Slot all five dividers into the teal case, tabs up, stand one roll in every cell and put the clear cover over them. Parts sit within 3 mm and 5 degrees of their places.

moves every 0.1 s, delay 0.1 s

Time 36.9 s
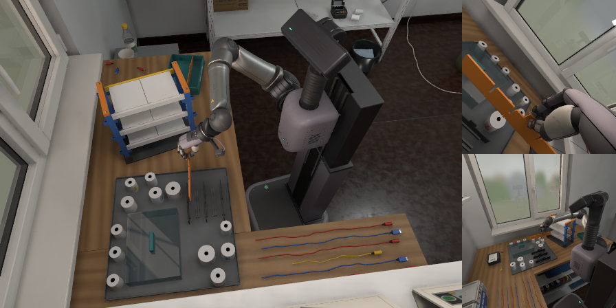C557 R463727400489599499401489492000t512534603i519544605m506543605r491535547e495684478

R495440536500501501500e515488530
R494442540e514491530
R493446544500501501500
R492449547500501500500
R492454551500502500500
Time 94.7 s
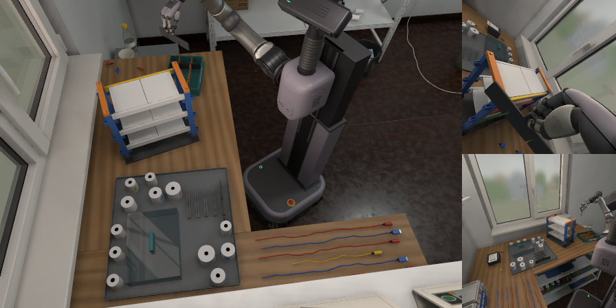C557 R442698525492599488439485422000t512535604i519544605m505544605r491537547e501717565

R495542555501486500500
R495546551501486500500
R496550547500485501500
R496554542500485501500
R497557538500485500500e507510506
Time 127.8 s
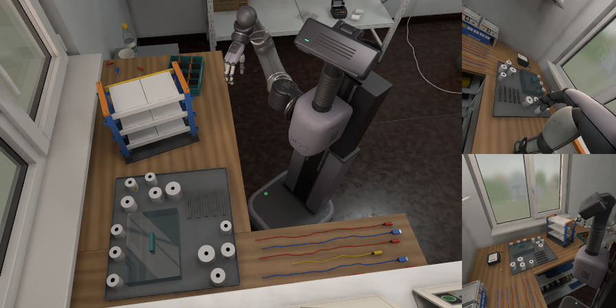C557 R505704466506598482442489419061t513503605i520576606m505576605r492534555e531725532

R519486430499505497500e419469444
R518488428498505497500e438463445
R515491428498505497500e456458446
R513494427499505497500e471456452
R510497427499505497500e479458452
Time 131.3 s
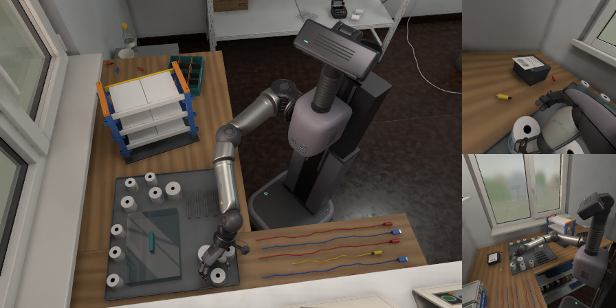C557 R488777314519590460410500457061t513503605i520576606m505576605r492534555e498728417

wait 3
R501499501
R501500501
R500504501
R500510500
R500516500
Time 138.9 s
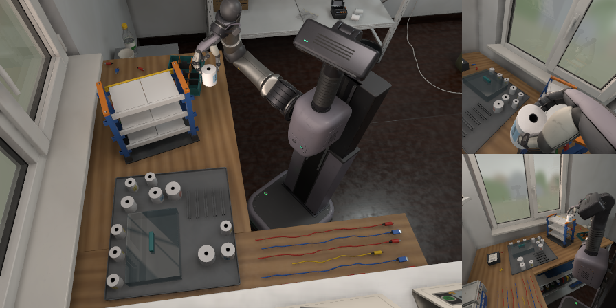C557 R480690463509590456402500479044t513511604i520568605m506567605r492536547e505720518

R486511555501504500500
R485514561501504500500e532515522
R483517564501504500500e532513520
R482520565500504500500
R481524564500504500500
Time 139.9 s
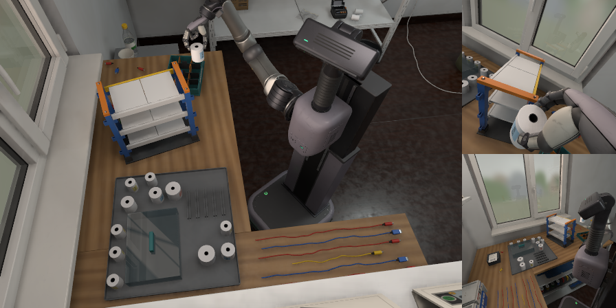C557 R466707513505590456401500490044t514511605i520568605m506567605r492537547e525732530

R481547549501505501500
R482551546501505501500
R484555541501505500500
R485559537500506500500
R487562530500506500500
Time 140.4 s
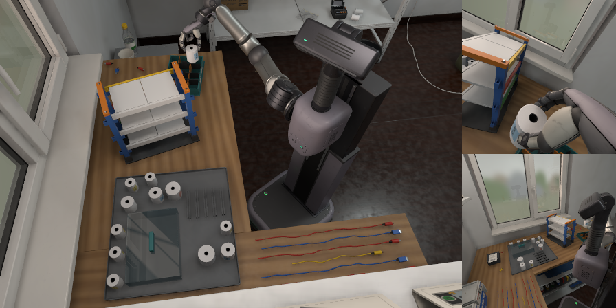C557 R457728534502590456400500496044t514511605i520568605m506567605r492537547e531737531

R490565524500506500500e512523497
R493567517501507500500e512527496
R495568511501507500500
R497564505501505500500
R499555501
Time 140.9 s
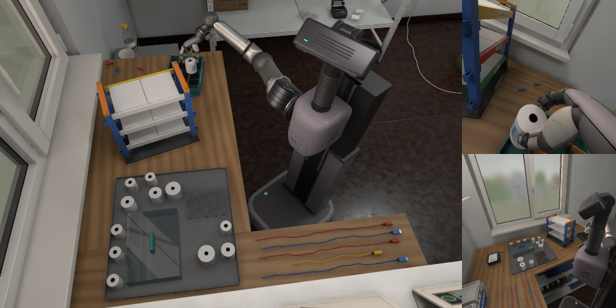C557 R453755544498590456400500505044t514511605i520568605m506567605r492537547e537746530

R500542499
R500528499
R500516499t500518497m500490497
hold
R501502499
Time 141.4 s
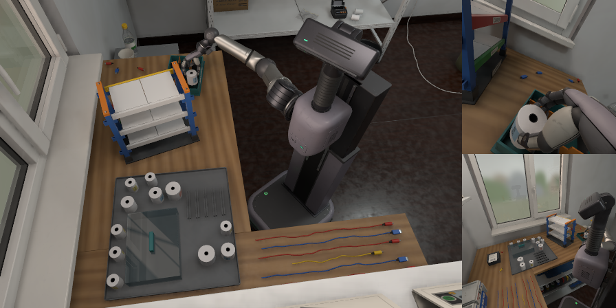C557 R452773545497590456400500508044t514511605i520568605m506567605r492537547e540752529

hold
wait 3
R500499498
R499499497
hold
hold
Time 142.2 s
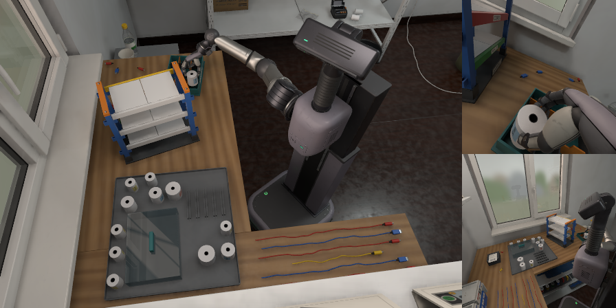C557 R453774545497590456400500508044t513511604i520567605m506567605r492537547e541752529

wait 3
R500499500
R500500500
R500501500
R500503499
R500505499e498504498
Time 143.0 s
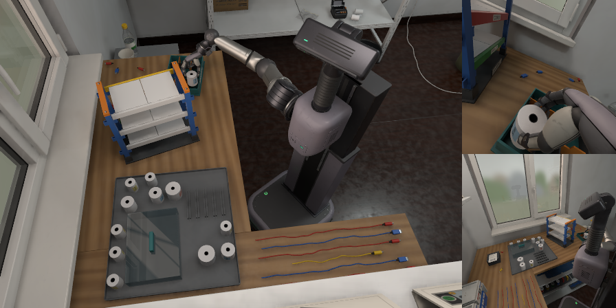C557 R452774545497590456400500508044t513511604i520567605m506567605r492537547e540752529

R500506499e498505497
R500506499
R500506499
R500506499
R500506499
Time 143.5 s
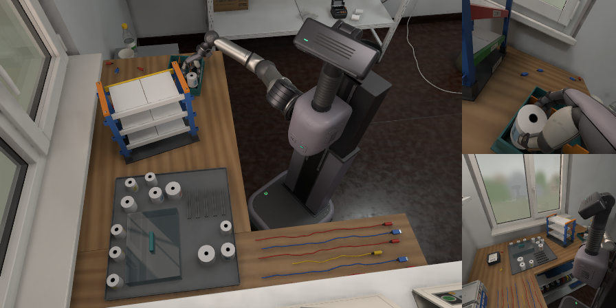C557 R452777545497590456400500508044t513511604i520567605m506567605r492537547e540754528

R500506499
R500506499
R500506499
R500506499
R500507498
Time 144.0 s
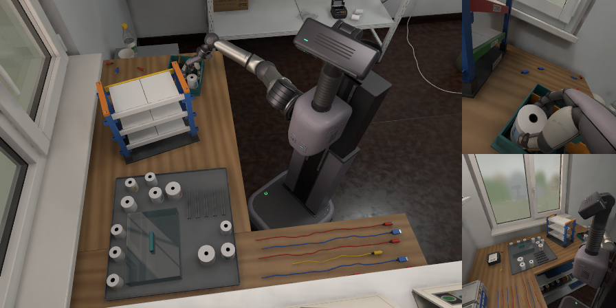C557 R452780545497590456400500508044t513511604i520567605m506567605r492537547e540755528

R500507498
R500506499
R500506499
R501506499
R501507499
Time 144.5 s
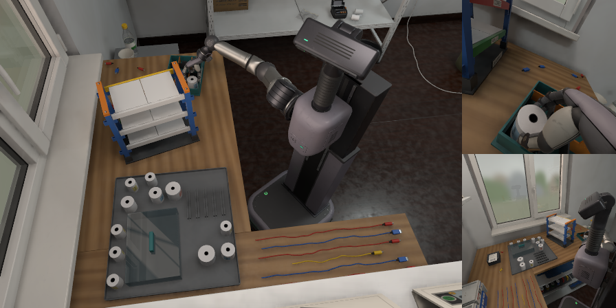C557 R452783545497590456400500508044t513511604i520567605m506567605r492537547e540755527

R500506499
R500505499
hold
hold
hold
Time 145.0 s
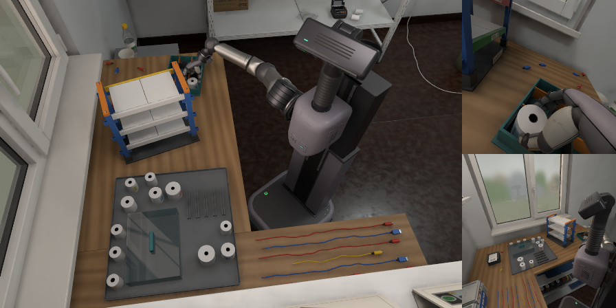C557 R452785545497590456400500508044t513511604i520567605m506567605r492537547e541756527

Rt500514498i499493499m500493498
R500499499t500505500i500498500m500497500
Rt500499500i500501500m500501500
Rt500498500i500502500m500502500
Rt500497500i500504500m500503500
Rt500496500i500504500m500504500
Rt500494500i500506500m500507500r500499504
R500497499i500505500r500497505
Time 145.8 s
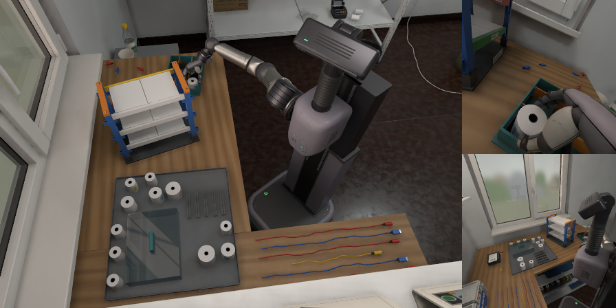C557 R452785545497590456400500508053t513506605i520572605m506571605r492537547e541756527

R500488499r500498505
R500476498t499499500r500499505e498494503
R500459498e496489505
R500445498501499500500r500500503e493482507
R499434497503497500500e489475508
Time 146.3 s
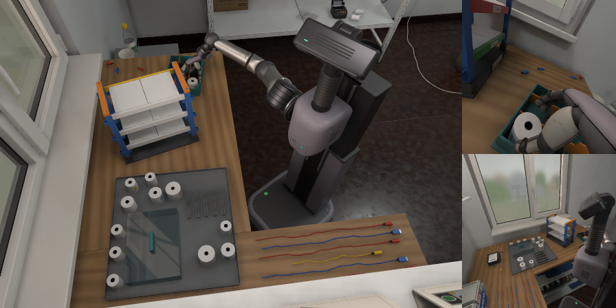C557 R452777545497590456400500508061t513502605i520576605m506576605r492534554e540754528

R498429495505495500500e485470508
R497427491507493500500e482469506
R496427487507492500500e477468504
R495429482507492500500
R494431477507492500500
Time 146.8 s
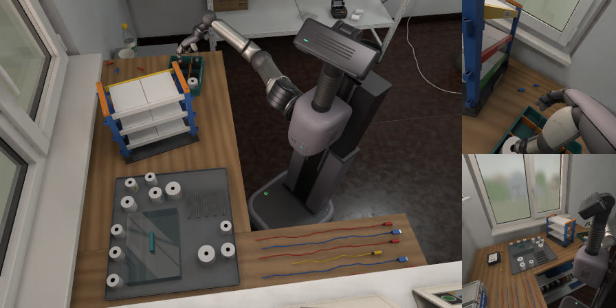C557 R451747543500593463400500500061t512502605i520576605m506576605r492534555e535743531

R492433472507492500500
R490435467507492500500
R488438462508492500500
R487442457508492501500
R486446453508492501500
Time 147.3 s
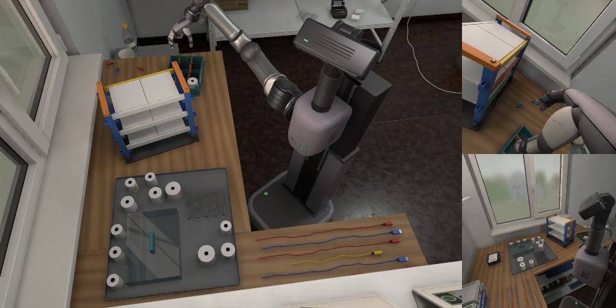C557 R448720531503596474401500488061t512502605i520576605m506576605r492534555e522729529

R485450449507492501500
R483454445507492501500
R482458441507492502500e462474466
R482463439508492502500e469473468
R482466437508492503500e476470471
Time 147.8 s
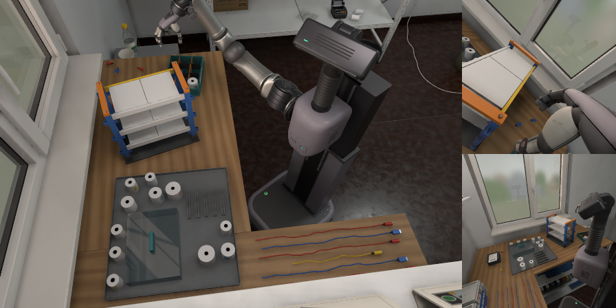C557 R440700509504599485403500476061t512502605i520576605m506576605r492534555e504719517

R482471436508492503500
R481476434508492503500
R480482432508492503500
R480487430507492503500
R480491430507491503500
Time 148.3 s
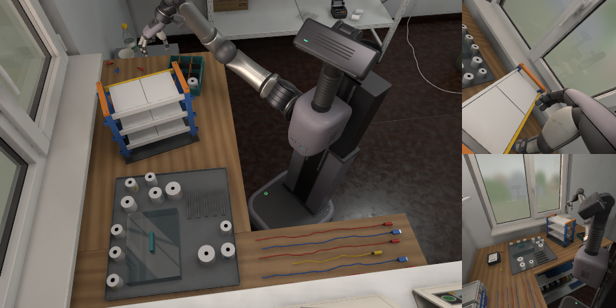C557 R432690483501600497406500465061t512502605i520576605m506576605r492534555e495708504

R480494430507491503500
R479497430507491504500
R480501430507492504500
R480505430507492504500
R480508430507492504500
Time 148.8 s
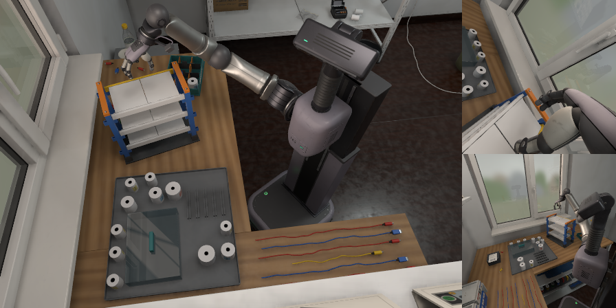C557 R423689454497600507411500454061t512502605i520576605m506576605r492534555e489700488

R480513431507491505500
R481517432506491505500
R482521434506491505500e494502453
R482526436506492505500
R483531438506492505500
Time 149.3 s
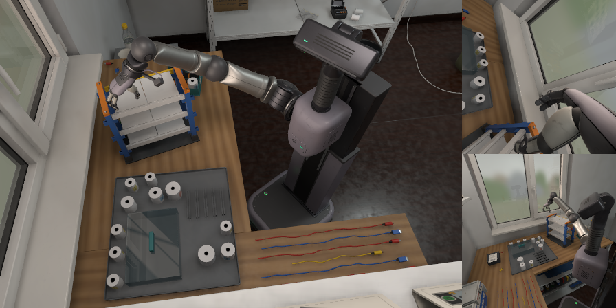C557 R414695426489598516418500443061t512502605i520576605m506576605r492534555e486696469

R483536440506492505500
R485540444506492505500
R486545447506492506500
R487549451506492506500
R488553455505492506500
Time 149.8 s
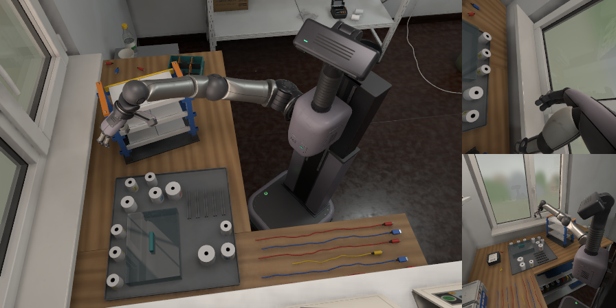C557 R407712402480595523425501434061t512502605i520576605m506576605r492534555e486700450

R489557460505492506500
R491560464505492506500
R493563470505492506500e496534485
R495565474505492506500
R496567479504492506500
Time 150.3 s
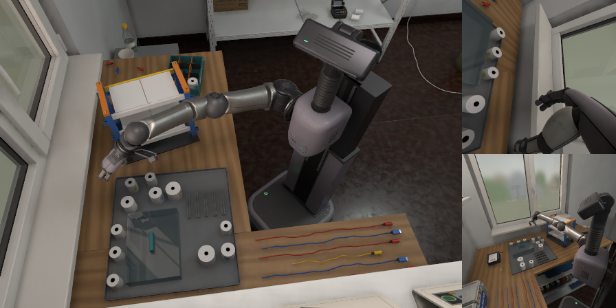C557 R402737386470591528433500426061t512502605i520576605m506576605r492534555e486711439

R498568484504492506500
R499569490504492506500
R501568494504493505500
R501560497503495504500e499532503
R502549499
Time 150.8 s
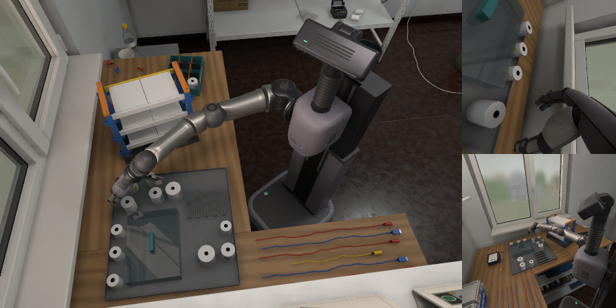C557 R400766381459586530441500419061t512502605i520576605m506576605r492534555e484725439

R502534499
R502522500
R501511500
R501504500
hold
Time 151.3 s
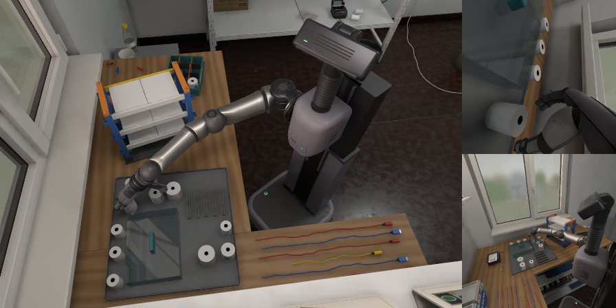C557 R400778380458586529443500418061t512502605i520576605m506576605r492534555e484733439

hold
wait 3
R502498501
hold
hold
hold
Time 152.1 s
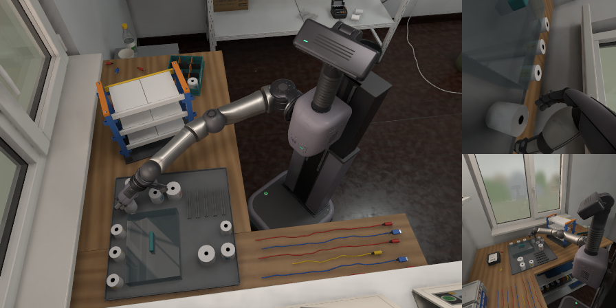C557 R400778381458586530443500418061t512502605i520576605m506576605r492534555e484733439

R502499500
hold
hold
R501504500
R501509500
R501515500
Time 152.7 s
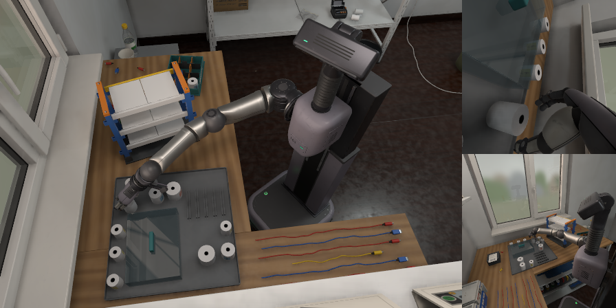C557 R400779381458586530443500418061t512502605i520576605m506576605r492534555e484733440

R501517500
R500514501
R501509500500499500500
R501505500
hold
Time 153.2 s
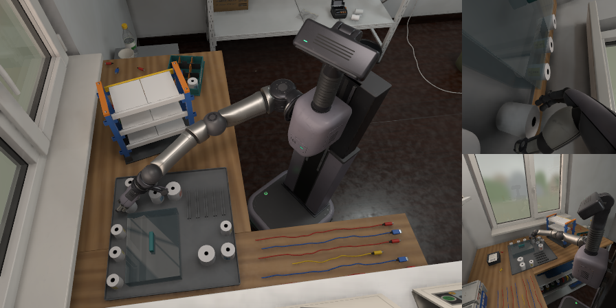C557 R400785381458586529443500418061t512502605i520576605m506576605r492534555e485736438

hold
hold
hold
Rt500505500i500495500m499495500
R501500500
Ri500495500m500495500
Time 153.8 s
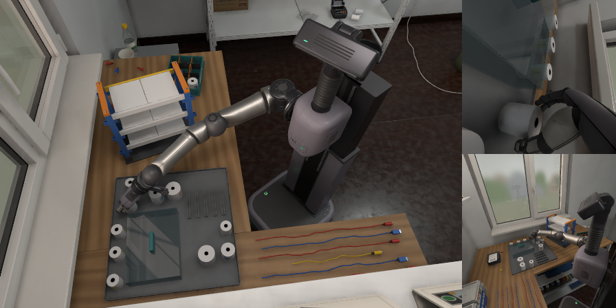C557 R400786381458586529444500417057t512504605i520574605m505574605r492534555e485736438

Rt500504500i500495500m500495500
Rt500504500i500495500m500495500
Rt500504500i500495500m500495500
Rt500499500i500495500m500500501
Rt500504500i500499500m500499500
Rt501511499i499497500m500496499r500500498
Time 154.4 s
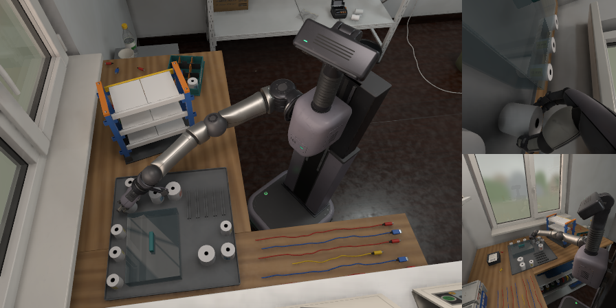C557 R400786381458586529444500417047t512508605i520567605m505567605r492534555e485736437

Rt501519498i499494499m500492498
Ri499492499r500500497
R502497500t501518498i499490499m500490498
R502488500r500500498
R501476500r500500498
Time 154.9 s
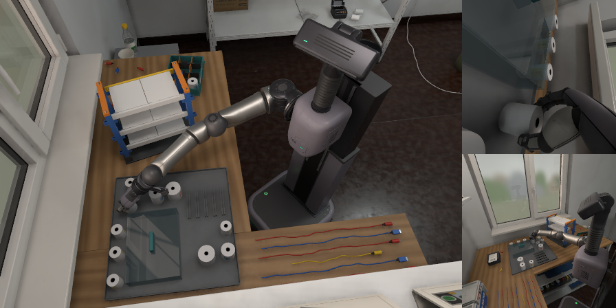C557 R400786381458586529443500418044t513510605i520567605m505567605r492534552e485736438

R501458500t501518497r500500498
R502443500
R502433500r500500498e496472506
R502429500500501500500e500471499
R502428502500503500500e503469495
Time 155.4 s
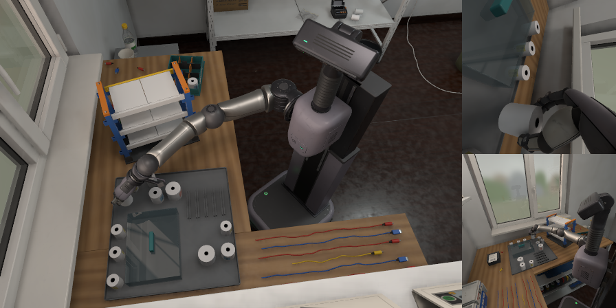C557 R400766381458586529443500418044t513510605i520566606m505566605r492534550e483728441

R503427504500504500500r500501498e505467491
R503427508500505500500e508466490
R505428513500506500500
R505430519500506500500
R507432524500506500500
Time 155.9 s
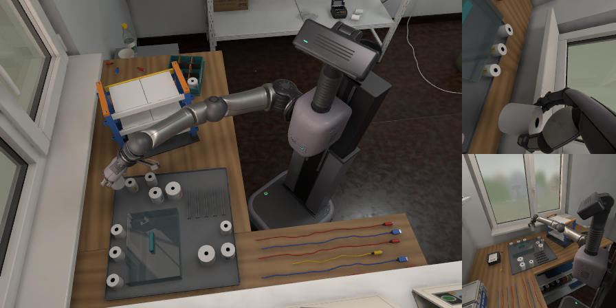C557 R401737384460586532438500421044t513510605i520566606m505566605r492535547e485715438

R507434530500506500500
R509437535500505500500
R510440540500505500500
R510444545500505500500e500479527
R511448549500505500500
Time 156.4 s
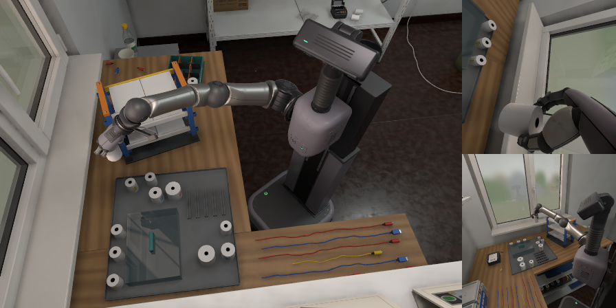C557 R403710398463586534432500426044t513510605i520566606m505566605r492535547e487702443

R512452552500505500500
R513456556501505501500
R513459558501505501500
R514464561501505500500
R514468563500505500500
